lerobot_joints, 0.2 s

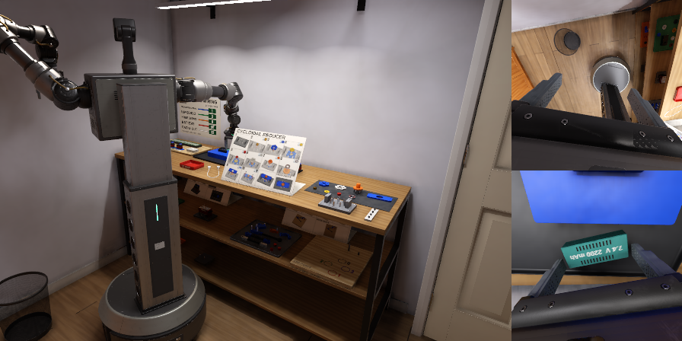R joints 82 75 -119 60 -56 15 138, 366 -733 36, 0 0 -100, 84 55 0, 110. L joints 151 39 -122 125 -73 42 169, 396 285 438, 0 0 -100, 0 -100 0, 110. Torso joints 786. Base. Camera -1528 410 639, 77 -54 -32, -57 -82 2
{"right_j1.pos": 81.5, "right_j2.pos": 74.8, "right_j3.pos": -119.3, "right_j4.pos": 60.5, "right_j5.pos": -55.5, "right_j6.pos": 15.3, "right_j7.pos": 137.9, "right_grip.pos": 100, "left_j1.pos": 151.0, "left_j2.pos": 39.4, "left_j3.pos": -122.4, "left_j4.pos": 125.4, "left_j5.pos": -72.6, "left_j6.pos": 42.2, "left_j7.pos": 169.1, "left_grip.pos": 100, "t1.pos": 786.1, "forward.pos": 0.0, "left.pos": 0.0, "turn_left.pos": 0.0}

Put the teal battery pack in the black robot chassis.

{"right_j1.pos": 81.5, "right_j2.pos": 74.7, "right_j3.pos": -119.3, "right_j4.pos": 60.4, "right_j5.pos": -55.5, "right_j6.pos": 15.3, "right_j7.pos": 137.8, "right_grip.pos": 78, "left_j1.pos": 151.0, "left_j2.pos": 39.4, "left_j3.pos": -122.4, "left_j4.pos": 125.4, "left_j5.pos": -72.6, "left_j6.pos": 42.2, "left_j7.pos": 169.1, "left_grip.pos": 100, "t1.pos": 786.1, "forward.pos": 0.0, "left.pos": 0.0, "turn_left.pos": 0.0}
